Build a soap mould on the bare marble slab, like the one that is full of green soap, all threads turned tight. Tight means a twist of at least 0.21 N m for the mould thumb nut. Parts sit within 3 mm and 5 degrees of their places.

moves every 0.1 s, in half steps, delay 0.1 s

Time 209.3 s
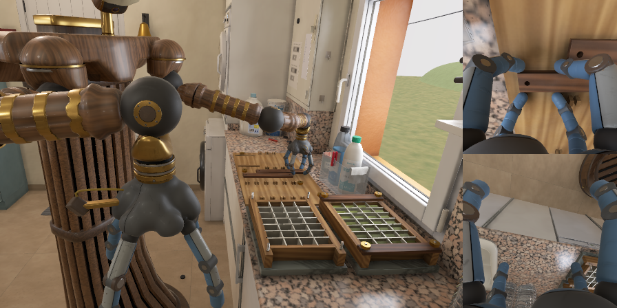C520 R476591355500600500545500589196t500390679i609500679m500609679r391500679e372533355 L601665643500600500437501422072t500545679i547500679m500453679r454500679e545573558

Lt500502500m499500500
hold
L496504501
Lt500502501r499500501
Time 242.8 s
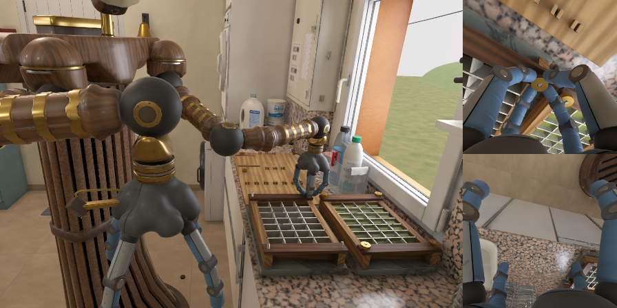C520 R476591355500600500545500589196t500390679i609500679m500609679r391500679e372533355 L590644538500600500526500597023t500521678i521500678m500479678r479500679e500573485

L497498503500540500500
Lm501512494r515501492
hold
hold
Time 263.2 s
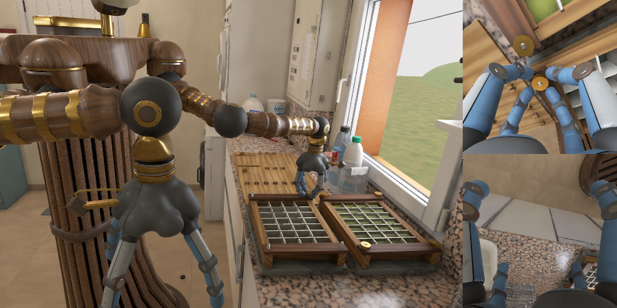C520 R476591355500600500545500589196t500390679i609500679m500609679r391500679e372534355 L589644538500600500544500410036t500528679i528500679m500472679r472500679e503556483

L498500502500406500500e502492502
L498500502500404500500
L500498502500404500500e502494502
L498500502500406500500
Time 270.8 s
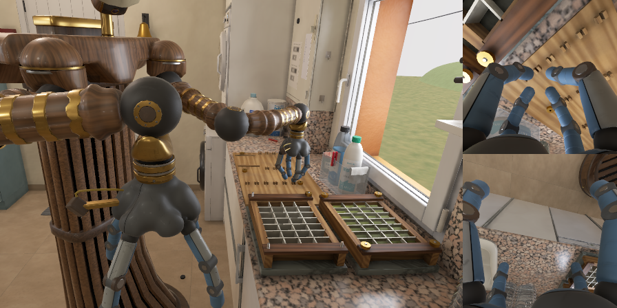C520 R476591355500600500545500589196t500390679i609500679m500609679r391500679e372533355 L573637562500600500402500479035t500527679i527499678m500473679r473500679e504559485

L451506573500412502500e522498517
L451508573500412500500e522498517
L451508573500412500500e525494519
L452508570500412502500e528498524
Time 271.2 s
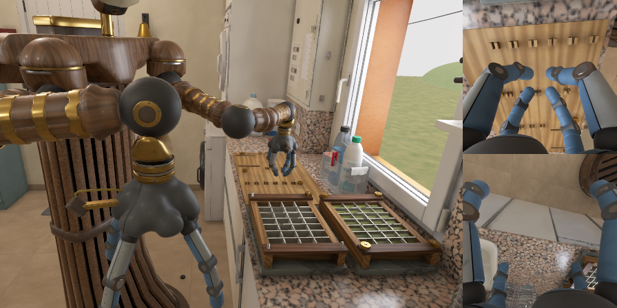C520 R476591355500600500545500589196t500390679i609500679m500609679r391500679e372533355 L563638577500600499437500422035t500527679i527499678m500473679r473500679e509558488

L452508570500412502500e531496528
L451506571500412502500e531498530
L451506571500412500500e535494535
L451508573502412500500e536494539
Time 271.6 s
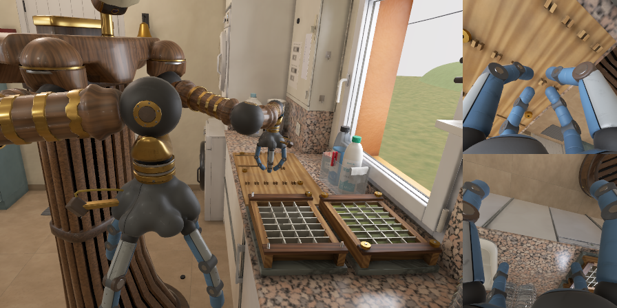C520 R476591355500600500545500589196t500390679i609500679m500609679r391500679e372533355 L552640592500600499499499400035t500527679i527499678m500473679r473500679e516557495

L451508573502412502500e536498543
L452506570500412502500e540494548
L452508570500412500500e541492554
L451508573500412500500e539498555
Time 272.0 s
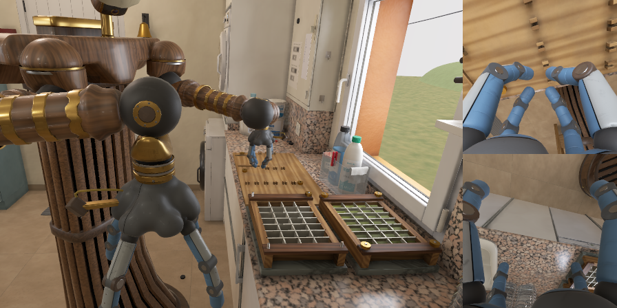C520 R476591355500600500545500589196t500390679i609500679m500609679r391500679e372534355 L542642607500600499562499421035t500527679i527500678m500473679r473500679e526555505

L451506573500412500500e539498561
L451508571500412502500e537496563
L450508569500416502500e536496566
L454506568502424500500e532498567
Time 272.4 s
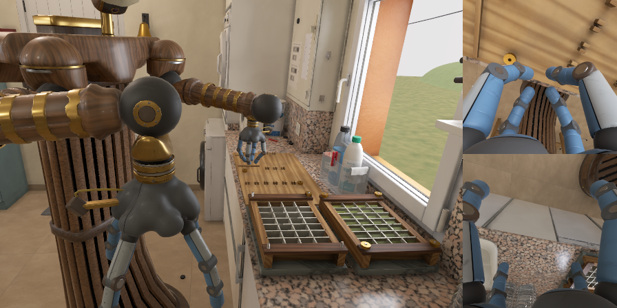C520 R476591355500600500545500589196t500390679i609500679m500609679r391500679e372533355 L532644622500600499597500477035t500527679i527499678m500473679r473500679e535554520

L460506558502448500500e525500554
L469504544500474502500
L483502524500490502500
L494500510
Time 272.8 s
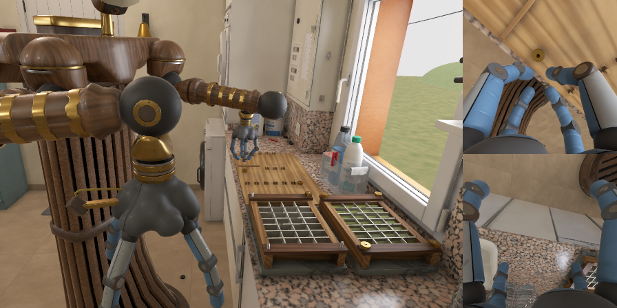C520 R476591355500600500545500589196t500390679i609500679m500609679r391500679e372533355 L524645633500600499599500511035t500527679i527499678m500473679r473500679e541554534

hold
hold
hold
hold
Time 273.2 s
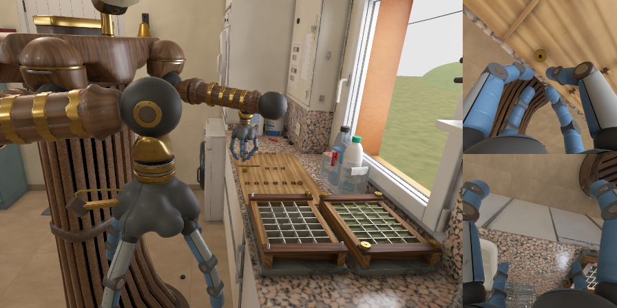C520 R476591355500600500545500589196t500390679i609500679m500609679r391500679e372533355 L524645634500600500599500511035t500527679i527500678m500473679r473500679e542554534

L507520511
L515540519
L516556523500502500500
L513566520
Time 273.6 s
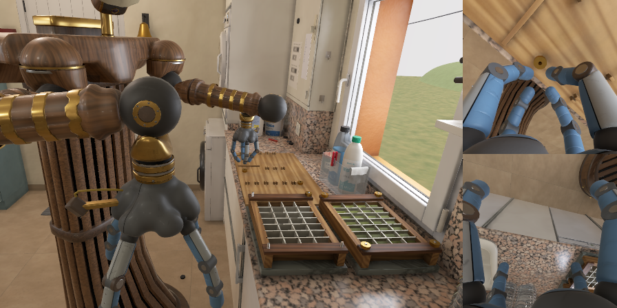C520 R476591355500600500545500589196t500390679i609500679m500609679r391500679e372533355 L526650636499600500599501511035t500527679i527500678m500473679r473500679e542557536

L507558513
L501544504e498518502
L498532500e498512498
L498524500
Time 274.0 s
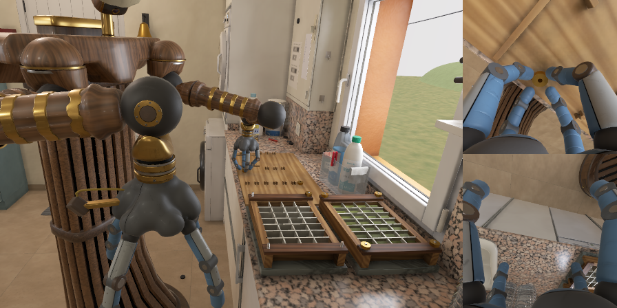C520 R476591355500600500545500589196t500390679i609500679m500609679r391500679e372533355 L528662638499600500599501510035t500527679i527500678m500473679r473500679e542564539

L498512500
hold
L498500502
hold
Lt500497500i498500501m500503500r503500500
Lt500495500i496500501m500505500r505500500
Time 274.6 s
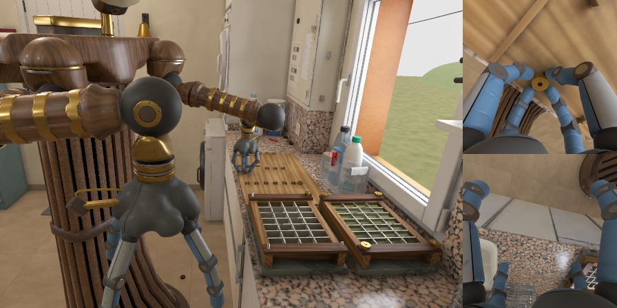C520 R476591355500600500545500589196t500390679i609500679m500609679r391500679e372533355 L527664638500600500599500510035t500527679i527500678m500473679r473500679e542566540

Lt500495500m500506500
Lt500495500i494501500m500506500r506500500
Lt500500499i494500500m500501500r501500500
Lt500498499i497500499m500503499r503500499
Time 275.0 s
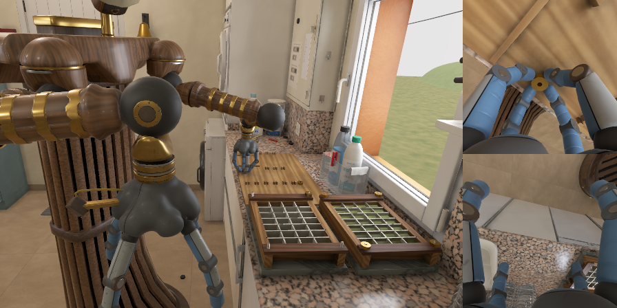C520 R476591355500600500545500589196t500390679i609500679m500609679r391500679e372533355 L527664638500600500599500510027t500523680i524500680m500477680r477500680e542566540

Lt500494497i493500496m500509496r508500496
Lt500491496i489500493m500514493r513500493
L500500502t500490495i486500492m500516492r515500492
L500486502m500515492
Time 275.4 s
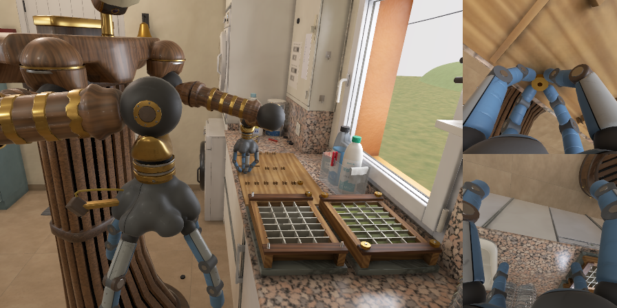C520 R476591355500600500545500589196t500390679i609500679m500609679r391500679e372533355 L527664638500600500599500510025t500523679i522500679m500478680r477500679e542566540

L499472496
L506462472
L516460443500496500500
L522466415500492500500
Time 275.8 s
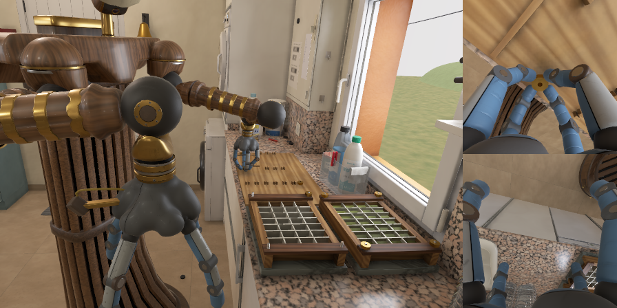C520 R476591355500600500545500589196t500390679i609500679m500609679r391500679e372533355 L528659635500600500599500510025t500522679i522500679m500478679r478500679e541563536

L524472400500490500500
L525474394500488500500e448452397
L525474394498486500500e442448398
L523474394498488500500e437448406
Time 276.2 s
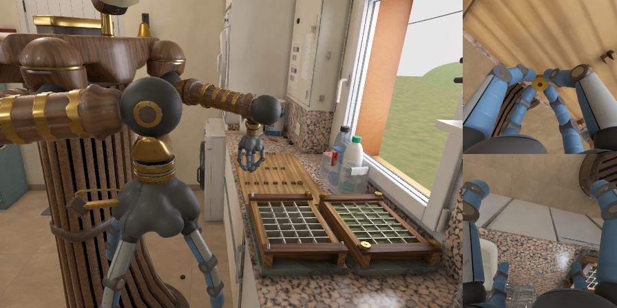C520 R476591355500600500545500589196t500390679i609500679m500609679r391500679e372534355 L534653614500600501598500517025t500522679i522500679m500478679r478500679e532553515

L519474395498488500500
L513476394498488500500
L509474393500488500500
L500474393500488500500e408454420
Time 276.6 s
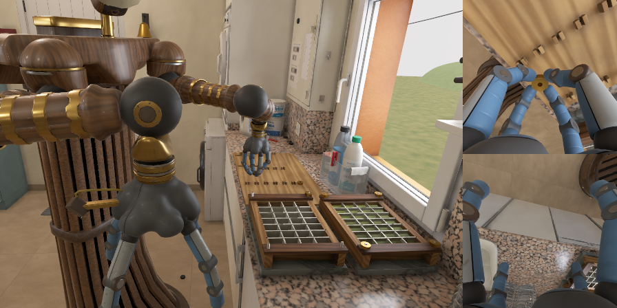C520 R476591355500600500545500589196t500390679i609500679m500609679r391500679e372534355 L538647590500600500596500527025t500522679i522500679m500478679r478500679e517543495

L496474392498488500500e409450433
L488474394498488500500e401454436
L484476395498486500500e396458442
L482474393498486500500e394458450
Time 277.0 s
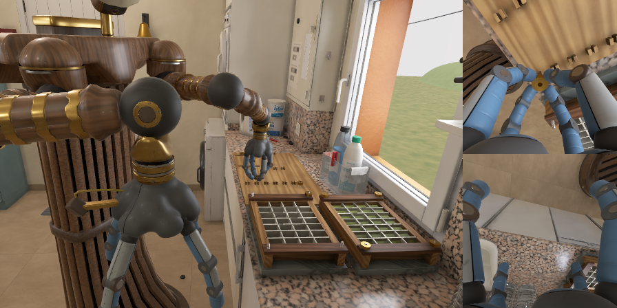C520 R476591355500600500545500589196t500390679i609500679m500609679r391500679e372533355 L537641566500600501593500536025t500522679i522500679m500478679r478500679e495533479

L478474396498488500500e394460459
L477476399498490500500e396464466
L479478406500490500500e402468475
L486490431e431482485
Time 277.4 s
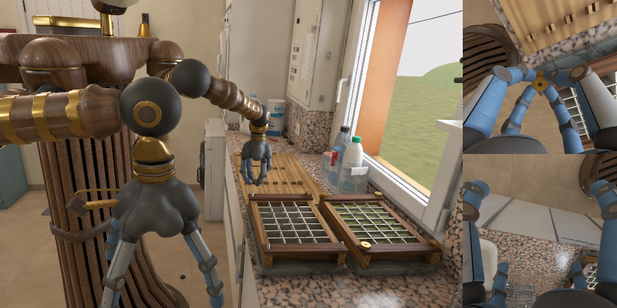C520 R476591355500600500545500589196t500390679i609500679m500609679r391500679e372533355 L532636542500600500589500545025t500522679i522500679m500478679r478500679e472524469

L493502459498498500500e463500490
L496506484e487506495
hold
L498500502i488499494m499514493r514501493
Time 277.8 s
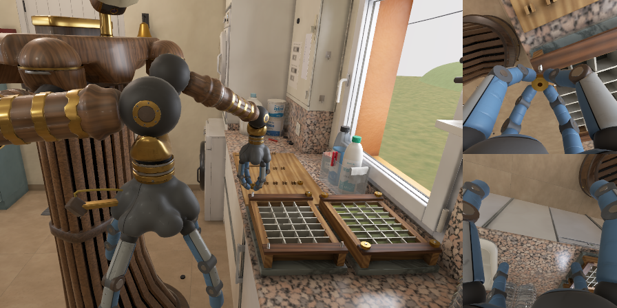C520 R476591355500600500545500589196t500390679i609500679m500609679r391500679e373533355 L530635531500600501588500547025t500522679i522500679m500478679r478500679e461522467

hold
hold
hold
L502502510
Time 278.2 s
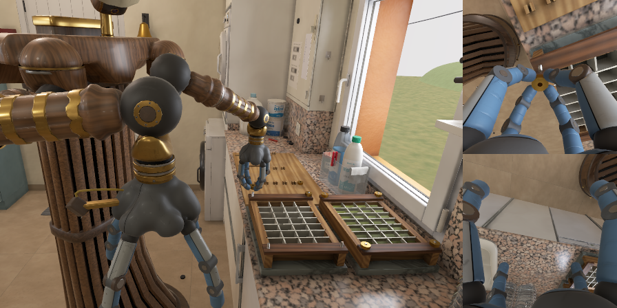C520 R476591355500600500545500589196t500390679i609500679m500609679r391500679e372533355 L530635531500600500588500547025t500522679i522500679m500478679r478501679e461522467

L504508516
L503512514
L502514508
L499514504
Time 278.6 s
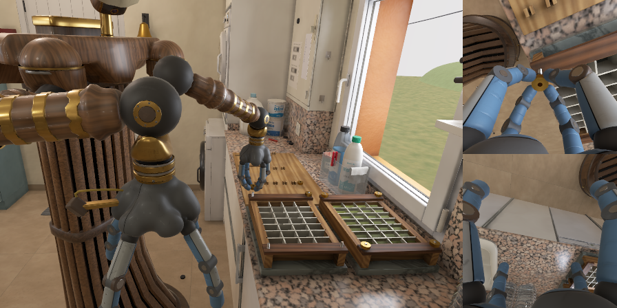C520 R476591355500600500545500589196t500390679i609500679m500609679r391500679e372533355 L530637533500600500588500547025t500522679i522499679m499478679r478501679e463523467

L497512503
L498510502
L498510502
L499508504
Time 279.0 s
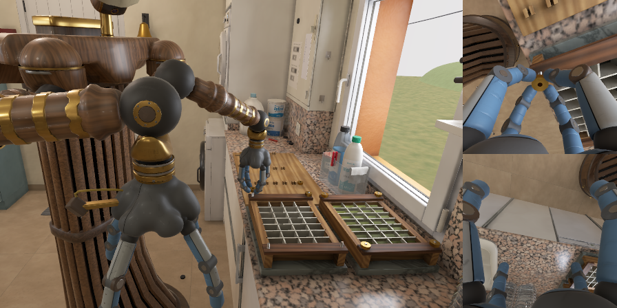C520 R476591355500600500545500589196t500390679i609500679m500609679r391500679e372533355 L530640533500600500588500547025t500522679i522499679m499478679r478501679e464525467

L499508504i488500494r514499493
hold
hold
hold
